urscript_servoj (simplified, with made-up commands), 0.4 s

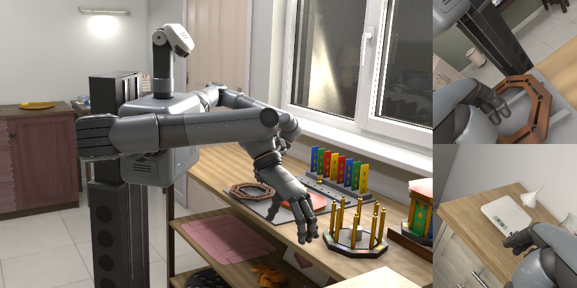R joints 46 103 -35 119 -107 77 -111, 499 -328 227, 0 0 -100, 85 -53 0, 96, tips 17 -13 122, 29 106 123, 6 107 125, -18 107 121. L joints -24 92 12 118 123 -91 -111, 314 395 69, 1 0 -100, 65 76 0, 45, tips 16 -16 123, 26 -77 124, 6 -78 124, -13 -40 67. Torso joints 611. Base. Camera 601 -1248 665, -28 92 -27, 96 29 2
right: servoj([0.8047, 1.7904, -0.6090, 2.0769, -1.8680, 1.3455, -1.9334])
right: rq_move(0)
right: set_thumb([0.017, -0.013, 0.122])
right: set_index([0.029, 0.106, 0.123])
right: set_middle([0.006, 0.107, 0.125])
right: set_ring([-0.018, 0.107, 0.121])
left: servoj([-0.4244, 1.6125, 0.2095, 2.0676, 2.1418, -1.5864, -1.9459])
left: rq_move(135)
left: set_thumb([0.016, -0.016, 0.123])
left: set_index([0.026, -0.077, 0.124])
left: set_middle([0.006, -0.078, 0.124])
left: set_ring([-0.013, -0.040, 0.067])
set_torso([0.611])
set_base([0.000, 0.000, 0.0000])

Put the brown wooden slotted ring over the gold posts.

right: servoj([0.8045, 1.7907, -0.6089, 2.0781, -1.8684, 1.3461, -1.9327])
left: servoj([-0.3967, 1.6081, 0.1675, 2.0597, 2.1328, -1.5846, -1.9548])
left: set_index([0.027, -0.077, 0.124])
left: set_ring([-0.013, -0.040, 0.066])
set_base([0.000, 0.000, 0.0003])
